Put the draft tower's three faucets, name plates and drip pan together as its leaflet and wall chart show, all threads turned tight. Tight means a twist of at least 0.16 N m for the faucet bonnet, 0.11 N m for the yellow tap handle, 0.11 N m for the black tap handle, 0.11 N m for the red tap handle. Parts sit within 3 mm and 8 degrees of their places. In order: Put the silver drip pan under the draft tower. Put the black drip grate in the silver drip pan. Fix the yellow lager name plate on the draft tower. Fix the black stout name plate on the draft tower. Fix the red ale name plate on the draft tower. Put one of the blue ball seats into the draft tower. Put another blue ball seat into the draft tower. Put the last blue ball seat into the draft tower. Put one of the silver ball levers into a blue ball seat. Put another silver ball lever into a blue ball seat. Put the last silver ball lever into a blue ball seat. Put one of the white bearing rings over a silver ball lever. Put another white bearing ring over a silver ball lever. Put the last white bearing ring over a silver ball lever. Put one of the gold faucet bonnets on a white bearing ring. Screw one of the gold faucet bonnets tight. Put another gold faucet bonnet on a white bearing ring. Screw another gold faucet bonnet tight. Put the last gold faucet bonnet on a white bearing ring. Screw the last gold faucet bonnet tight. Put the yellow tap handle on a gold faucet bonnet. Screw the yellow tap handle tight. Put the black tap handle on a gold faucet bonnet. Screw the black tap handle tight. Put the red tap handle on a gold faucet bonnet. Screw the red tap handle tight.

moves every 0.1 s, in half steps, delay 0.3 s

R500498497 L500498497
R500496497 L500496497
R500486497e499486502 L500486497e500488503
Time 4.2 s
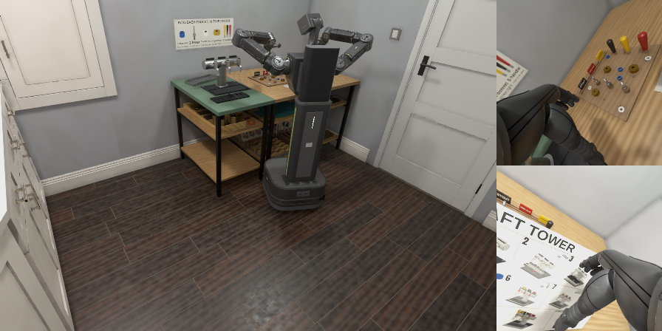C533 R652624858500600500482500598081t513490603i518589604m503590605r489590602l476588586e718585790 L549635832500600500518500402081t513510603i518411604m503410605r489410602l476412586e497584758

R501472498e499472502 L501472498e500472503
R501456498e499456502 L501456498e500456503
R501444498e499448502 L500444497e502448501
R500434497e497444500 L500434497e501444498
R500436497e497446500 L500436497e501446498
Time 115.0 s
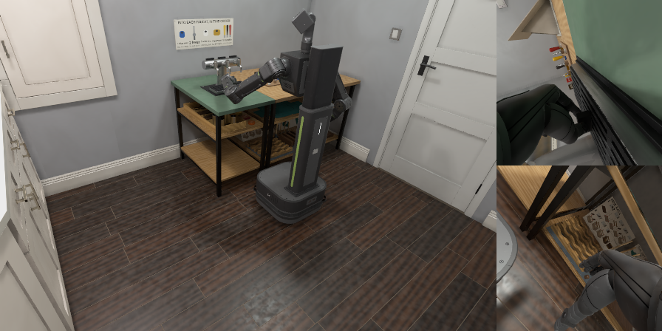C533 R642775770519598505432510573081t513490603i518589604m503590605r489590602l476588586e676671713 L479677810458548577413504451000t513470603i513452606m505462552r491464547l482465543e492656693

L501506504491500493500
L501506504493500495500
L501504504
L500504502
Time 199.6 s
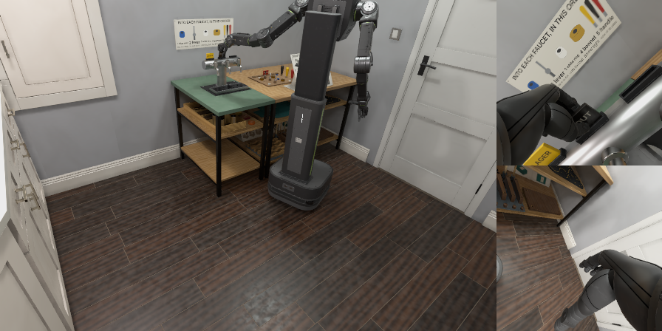C533 R715700721511598484545510589081t513490603i518589604m503590605r489590602l476588586e674596671 L462627836477595521554531422001t512469604i519456605m504456605r492464547l481465543e538582758

hold
L504498501498500498500
hold
hold
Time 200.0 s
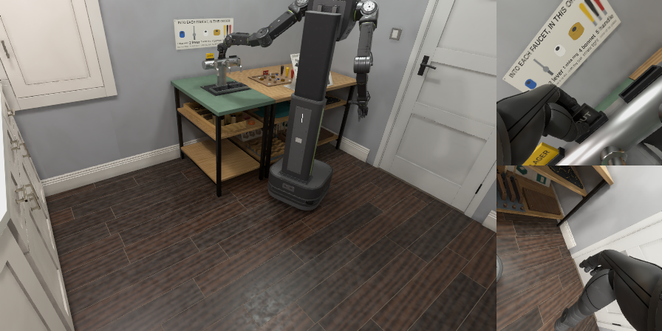C533 R715699722511598484545510589081t513490603i518589604m503590605r489590602l476588586e674596671 L462628836480596520555528422001t512469604i519456605m504456605r492464547l481465543e537581759

hold
L501498504489500494500
L499500506479500485500
L498500510472502479500
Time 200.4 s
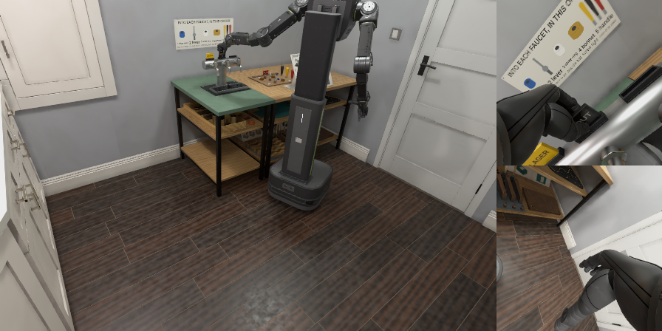C533 R715699722511598484545510589081t513490603i518589604m503590605r489590602l476588586e674596671 L462628836481596520556527422001t512469604i519456605m504456605r492464547l481465543e537581759

L497500512470502479500
L498500508479502485500
L501500504488500491500
L503502503
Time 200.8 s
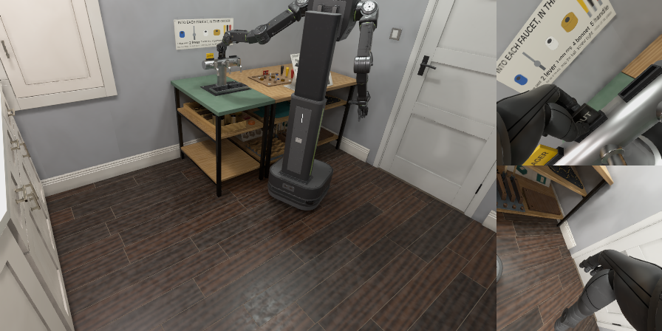C533 R715700722511598484545510589081t513490603i518589604m503590605r489590602l476588586e674596671 L461628836490599507557511419001t512469604i519456605m504456605r492464547l481465543e532576765

L504502501
Lt501481492
hold
hold
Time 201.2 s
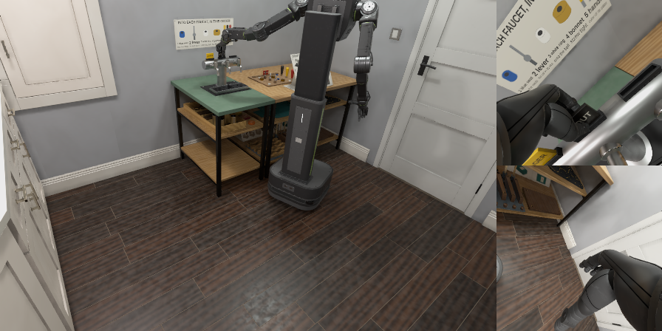C533 R715700721511598484545510589081t513490603i518589604m503590605r489590602l476588586e674596671 L461629837495600502557504418001t512469604i519456605m504456605r492464547l481465543e531574768

Lt501490497i499505498m500505498
Lt501500500i500499500m500500501
Lt500501500m500499500
Lt500501500i500498500m500498500
Lt500501500i500498500m500497500
Lt500502499i500497500m500496500
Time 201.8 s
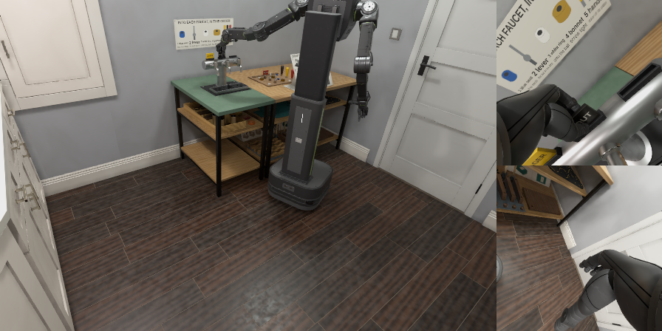C533 R715700721511598484545510589081t513490603i518589604m503590605r489590602l476588586e674596671 L461629837494600502557505418003t512471605i519455606m504456605r492464547l481465543e531574768

L502500500t500508499i500490500m500488500r500502502l500502502
Lt501507500m501488500r500502503l500501502
Lt501504500m501493500r500501506l501502504
Lr500501504l500500503
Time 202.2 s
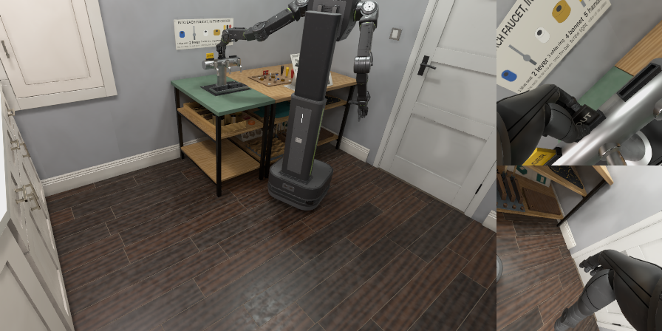C533 R715700722511598484545510589081t513490603i518589604m503590605r489590602l476588586e674596671 L461629837495600502557505418007t512472604i519453605m504453605r492464547l481465543e531574768

Li501499500r500500503l500500502
Lr500500502l500500501
L504488501r500500502l501501503
L504470501r499500503
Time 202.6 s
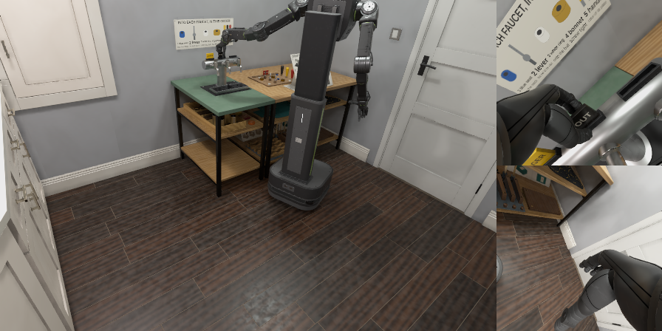C533 R715699722511598484545510589081t513490603i518589604m503590605r489590602l476588586e674596671 L461629837495600502557505418022t513478604i519444605m505443605r492466552l482467547e531574768

L504452501
L502442500r500500501e496492489
L502450500e499498494
L502468500e500502500
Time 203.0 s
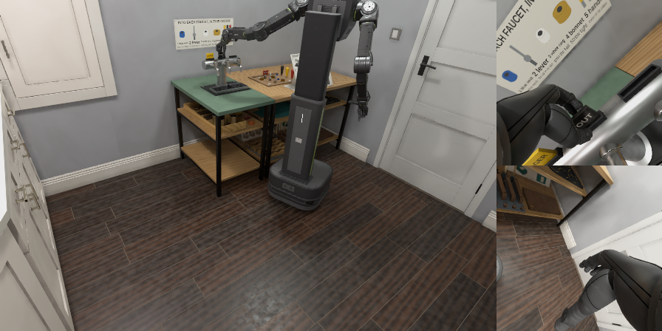C533 R715699722511598484545510589081t513490603i518589604m503590605r489590602l476588586e674596671 L461628837495600502557504418022t513478604i520443605m505443605r492466555l482467550e530573767

hold
hold
L504498501
hold
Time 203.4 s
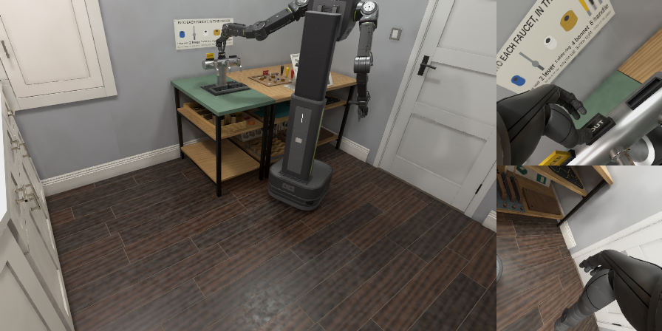C533 R715700721511598484545510589081t513490603i518589604m503590605r489590602l476588586e674596670 L461620837494600502557505418022t513478604i520443605m505443605r492466556l482467550e530572766

L507498504t500501501i500499500
L521496515
L540494533m500499500
L562498553498500498500
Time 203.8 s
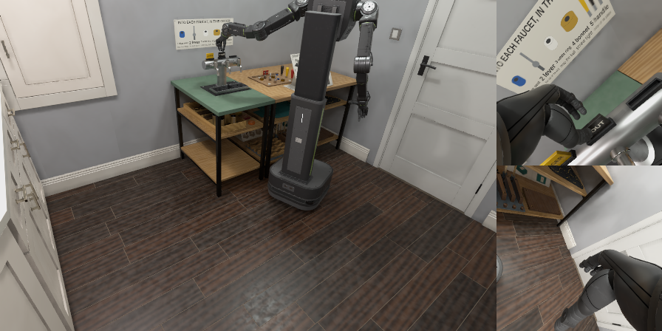C533 R715700722511598484545510589081t513490603i518589604m503590605r489590602l476588586e674596670 L461619837495600502557505418022t513478604i520443605m505443605r492466556l482467550e530572766

L581502569
L593506580
L600506585
L604508588500500498500
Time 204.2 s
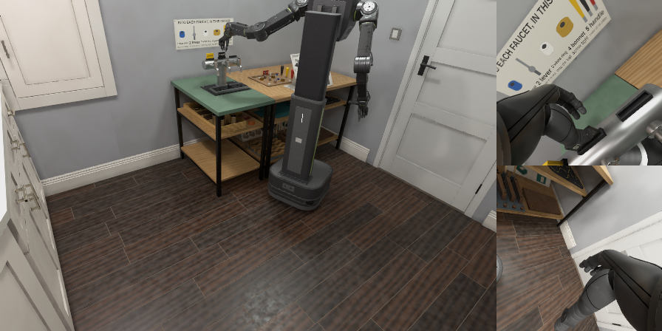C533 R715699721511598484545510589081t513490603i518589604m503590605r489590602l476588586e674596670 L468619843495600501557504418024t513479605i520443605m505442605r492466556l482467550e531574766

L604508586
L600508585
L595508580
L586508574500500498500
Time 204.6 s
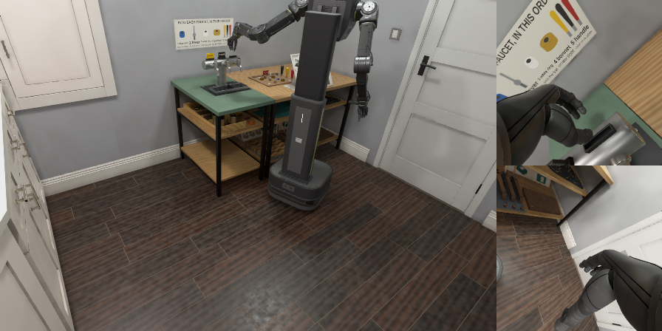C533 R715699722511598484545510589081t513490603i518589604m503590605r489590602l476588586e674596670 L484621857496600501558503418024t513479605i520443605m505442605r492466556l482467550e533578770

L578508566
L566506555
L554504543
L535502526
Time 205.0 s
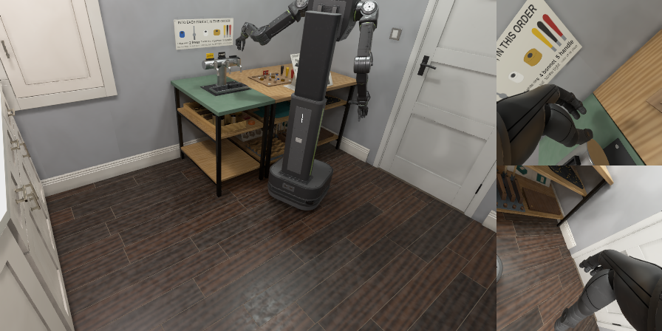C533 R715700722511598484545510589081t513490603i518589604m503590605r489590602l476588586e674596670 L500623871496600501558503418024t513479605i520443605m505442605r492466556l482467550e536581778

L520500513
hold
hold
hold
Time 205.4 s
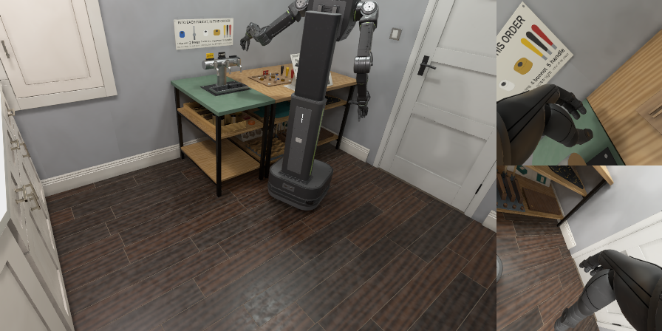C533 R715700722511598484545510589081t513490603i518589604m503590605r489590602l476588586e674596670 L508624878497600501558503418024t513479605i520443605m505442605r492466556l482467550e538583784

hold
hold
hold
L501498496
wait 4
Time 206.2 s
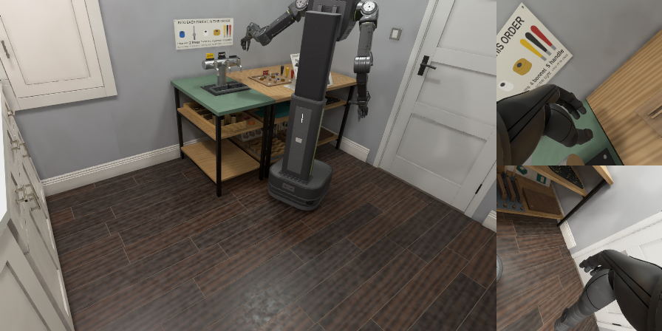C533 R715700722511598484545510589081t513490603i518589604m503590605r489590602l476588586e674596670 L508624878497600501558503418024t513479605i520443605m505442605r492466556l482467550e538583784

R502504498 L502502498
R502514498e500514500 L502512498e496508499
R502530500e500530500 L502528498e496524499
R500546500e500546500 L502546500e498542502
R500560500e501556504 L502558500e502554502
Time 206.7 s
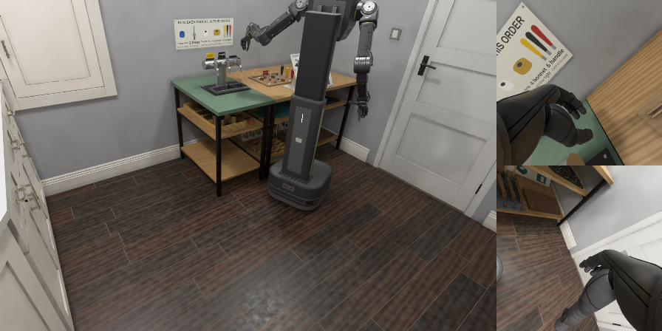C533 R715700722511598484545510589081t513490603i518589604m503590605r489590602l476588586e674596670 L508624878497600501558503418024t513479605i520443605m505442605r492466556l482467550e538583784

R500562498e501558504 L502562500e502556502
R502562498e501558504 L502560498e502556500
R502556498e500554502 L502554498e500554500
R502554500e500554500 L502550498e500552500
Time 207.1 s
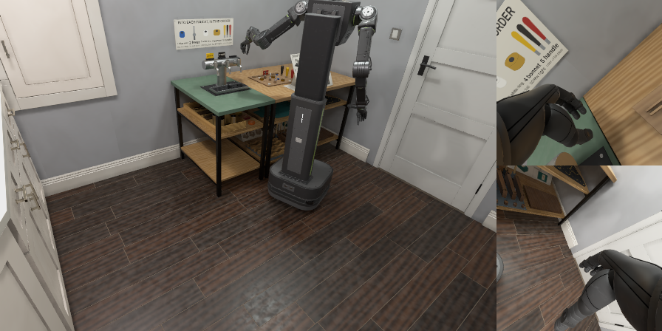C533 R715708722511598484545510589081t513490603i518589604m503590605r489590602l476588586e674603671 L508632878497600501558502418024t513479605i520443605m505442605r492466556l482467550e538589784

R502552500e500554500 L502550498e500552500
R502552500e500552500 L502550500e500552502
R502552500e500552500 L502550500e500552502
R500552500e500552500 L502550500e500552502
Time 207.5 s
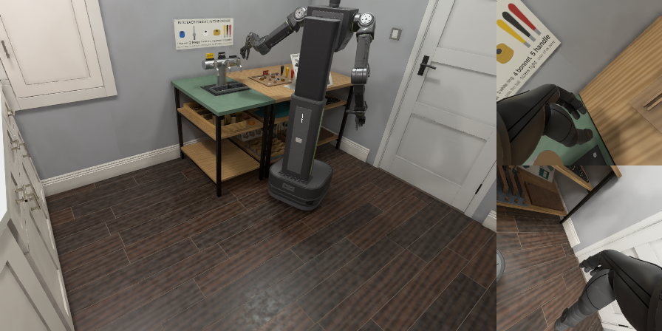C533 R715719722511598484545510589081t513490603i518589604m503590605r489590602l476588586e674614672 L508643878497600501558503418024t513479605i520443605m505442605r492466556l482467550e538601784

R500546498e499548496 L502544498e498550500
R500534498e498540491 L502530498e496542499
R502518498 Le498526500
hold
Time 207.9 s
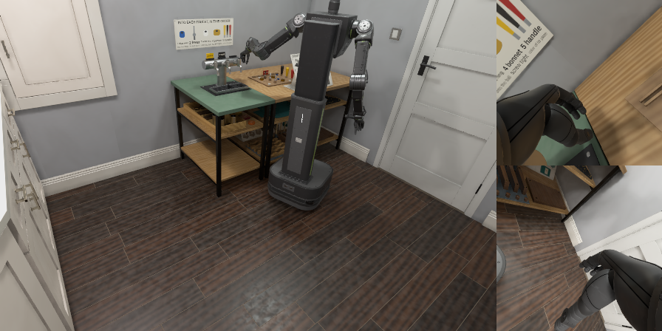C533 R715726722511598484545510589081t513490603i518589604m503590605r489590602l476588586e674621672 L508651878497600501558503418024t513479605i520443605m505442605r492466556l482467550e538607784

hold
hold
hold
L523506517
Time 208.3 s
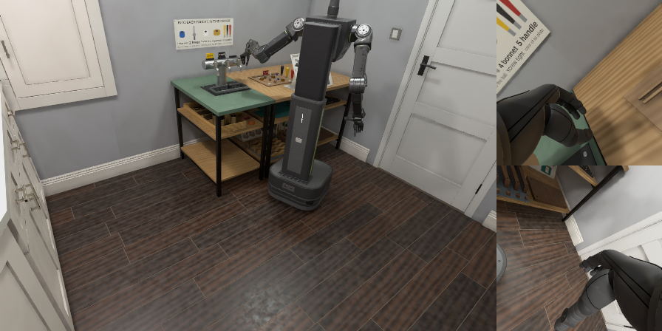C533 R715729722511598484545510589081t513490603i518589604m503590605r489590602l476588586e674626670 L508653878497600501558503418024t513479605i520443605m505442605r492466556l482467550e537613784

L545512537
L571518561498500498500
L588522575
L600524585
L606526589
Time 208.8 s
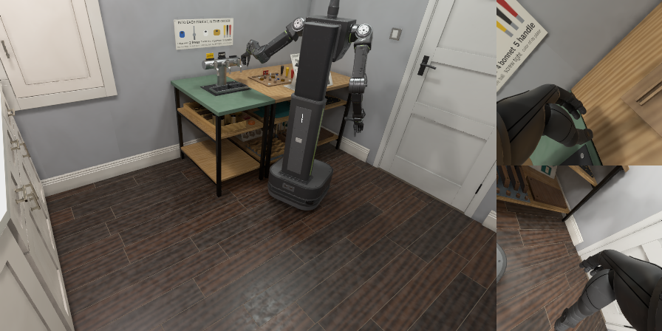C533 R715729721511598484545510589081t513490603i518589604m503590605r489590602l476588586e674626670 L511655880497600501558503418024t513479605i520443605m505442605r492466556l482467550e538613786

L607526591
L607526591
L604526586500502498500
L599526581
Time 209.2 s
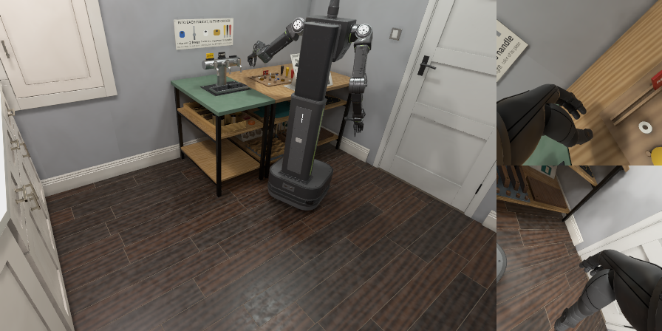C533 R715729722511598484545510589081t513490603i518589604m503590605r489590602l476588586e674626670 L526659894498600500558501418024t513479605i520443605m505442605r492466556l482467550e545616799

L589524573501502496500
L577522562
L561522548
L546520535500500498500
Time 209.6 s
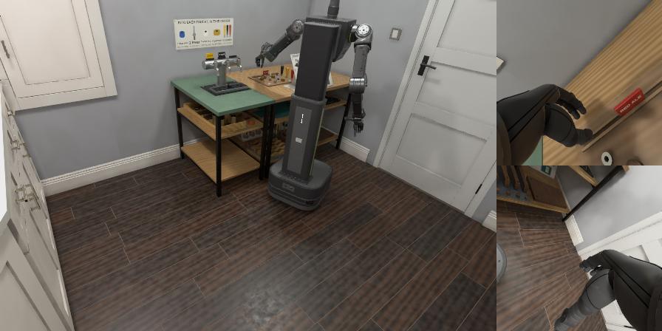C533 R715730722511598484545510589081t513490603i518589604m503590605r489590602l476588586e674626670 L543664909498600499558500418024t513479605i520443605m505442605r492466556l482467550e556616814

L528514521
hold
L506502501502500498500
hold
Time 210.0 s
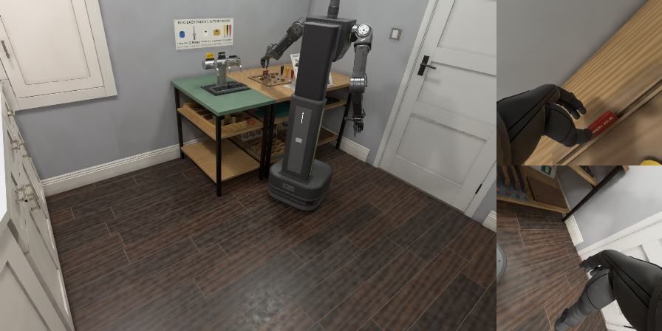C533 R715730722511598484545510589081t513490603i518589604m503590605r489590602l476588586e674626670 L554668918500600499557500418024t513479605i520443605m505442605r492466556l482467550e567615824

hold
hold
hold
hold
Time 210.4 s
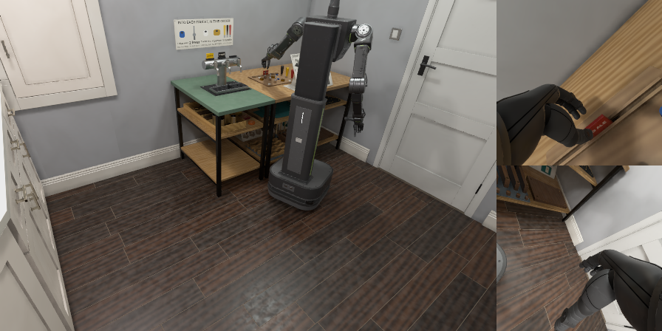C533 R715730722511598484545510589081t513490603i518589604m503590605r489590602l476588586e674626670 L556669920500600500557500418024t513479605i520443605m505442605r492466556l482467550e569615826

L498498498
hold
hold
L498498498
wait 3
L500514498
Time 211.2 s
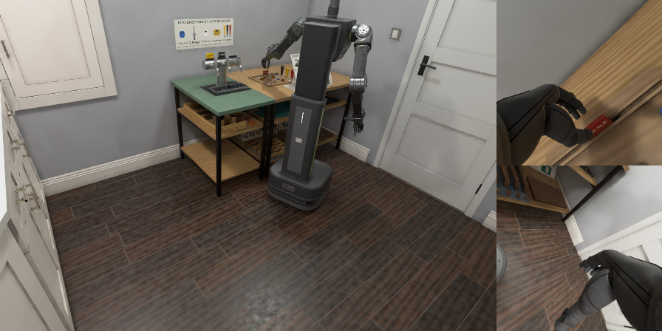C533 R715730722511598484545510589081t513490603i518589604m503590605r489590602l476588586e674626670 L556669920500600500557500418024t513479605i520443605m505442605r492466556l482467550e568615825

L500532498
L500544498
L500546498
L500540498
L503532497
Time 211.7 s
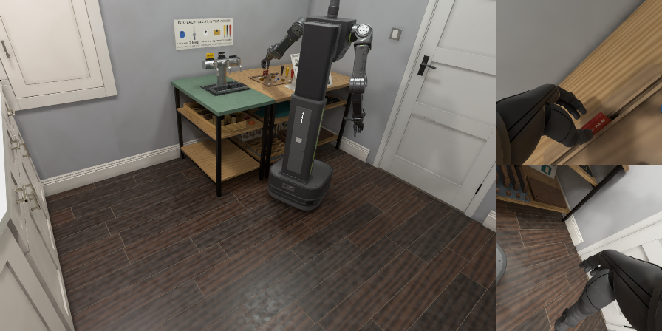C533 R715730722511598484545510589081t513490603i518589604m503590605r489590602l476588586e674626670 L556673920501600500557499418024t513479605i520443605m505442605r492466556l482467550e569615826

L503520497
L501512496
hold
hold
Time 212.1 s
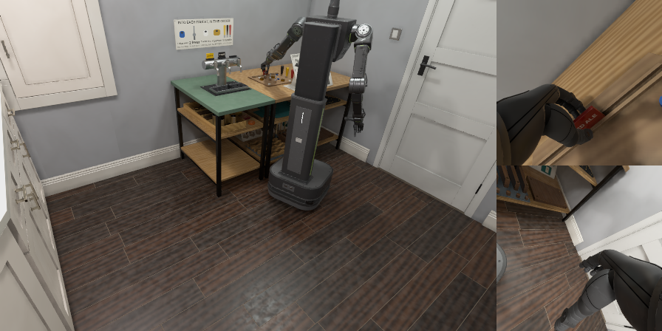C533 R715730722511598484545510589081t513490603i518589604m503590605r489590602l476588586e674626670 L556680920501600500557499418024t513479605i520443605m505442605r492466556l482467550e573614828

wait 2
Lt500494500i500506500m500504500
hold
Lt500493500i500506500m500504501
Lt500494500i500506500m500504501
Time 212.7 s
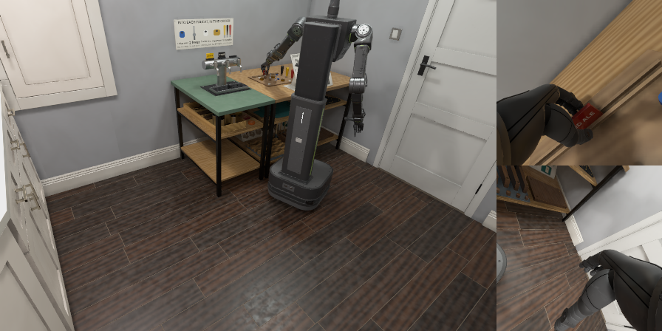C533 R715730722511598484545510589081t513490603i518589604m503590605r489590602l476588586e674626670 L556681920500600500557500418024t513479605i520443605m505442605r492466556l482467550e573614828

Lt500494500i500506500m500505500
Lt500494500i500506500m500506500
Lt500494499i499506499m500506499
Lt500499499i499501499m500506499
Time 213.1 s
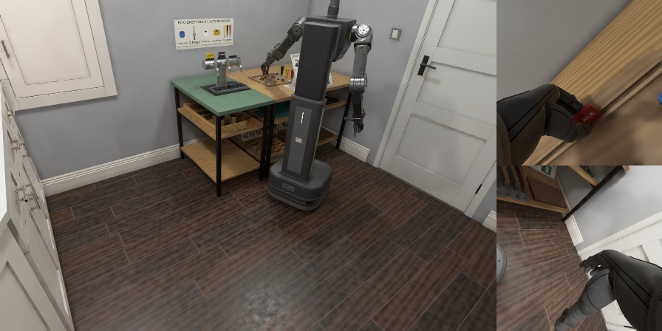C533 R715730722511598484545510589081t513490603i518589604m503590605r489590602l476588586e674626670 L556681920500600500557500418011t513472605i520450606m505447606r492466556l482467550e573614828

Li499501499
Lt501489496i499506498m500503498r500500499l500500499
Lt502481493i498509497m500505497r500500497l500500498
Lt502476491i498511496m500507496
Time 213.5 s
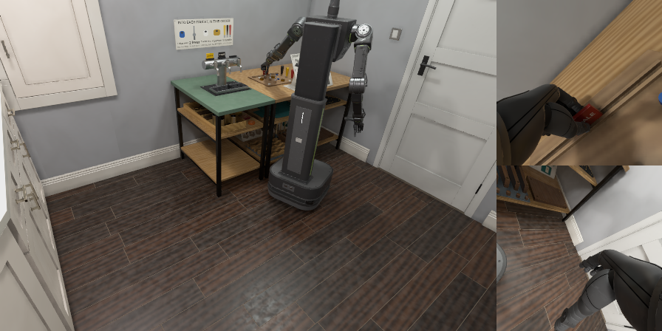C533 R715730722511598484545510589081t513490603i518589604m503590605r489590602l476588586e674626670 L556681920500600500557500418004t513470605i520453606m505454606r492466556l482467550e573614828

Lm499508496r500500497l501500498
Lt502479491i497512495m499509495l501499498
Lr500500498
Lr500500498l500500498
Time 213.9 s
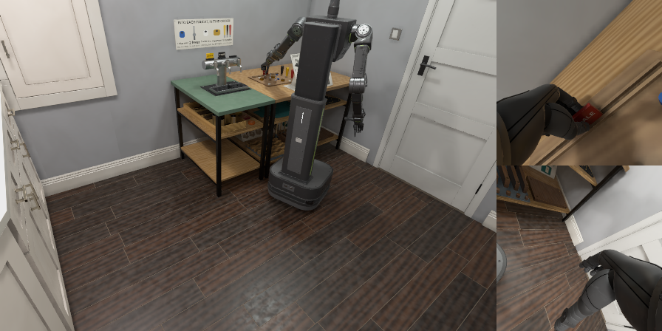C533 R715730722511598484545510589081t513490603i518589604m503590605r489590602l476588586e674626670 L556681920500600500557500418001t513467604i520454606m506453605r492466554l482467549e573614828

hold
Lr500500498l500500498
hold
Lr500500498l500499498
L500496498
L500490498
L500480498r500499499l500499499
L500472498
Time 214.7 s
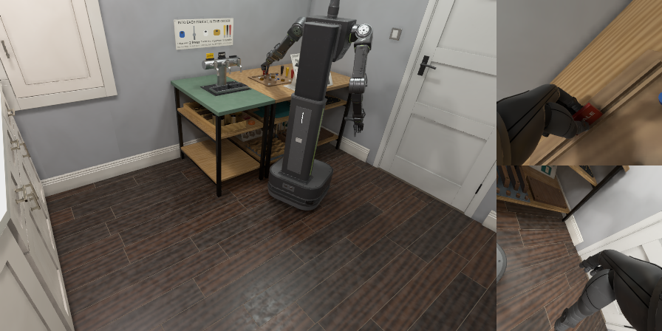C533 R715730722511598484545510589081t513490603i518589604m503590605r489590602l476588586e674626670 L556681920500600500557500418001t513467605i521454606m506453605r492466549l482466544e573614828

L500464498
L500460498
L500464498t503480491r499499499
hold
